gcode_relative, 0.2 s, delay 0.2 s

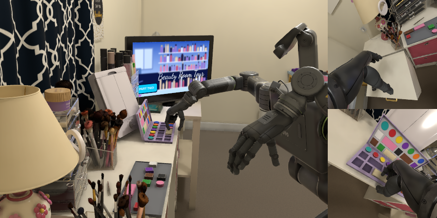R 409 -509 36, 0 0 -100, 94 -34 0, 21, tips 15 22 124, 15 72 125, 6 43 74, -10 40 66, -21 39 59. L 443 306 228, 0 0 -100, -100 0 0, 96, tips 15 12 123, 21 -106 124, 4 -106 125, -13 -107 122, -28 -104 102. Camera 837 956 568, -24 -93 -28, -97 24 3

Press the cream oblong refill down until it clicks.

T1 G91 G1 X-1.7 Y0.5 Z-7.1 A0.0 B0.0 C0.0 S20.9
T1 M100 (index) 0.1 1.0 0.2
T2 G91 G1 X-0.8 Y1.6 Z-0.1
